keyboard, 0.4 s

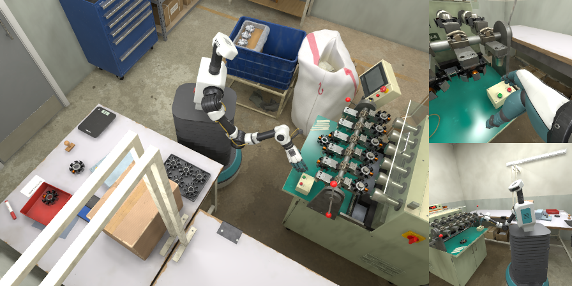R 529 1603 866, 59 81 3, 15 -7 -99, 96, tips 15 -12 123, 21 105 124, 4 105 125, -12 106 122, -28 104 103. Base. Camera 2469, 0 85 53, 100 0 0

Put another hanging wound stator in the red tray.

> d50 r1 s20 e1
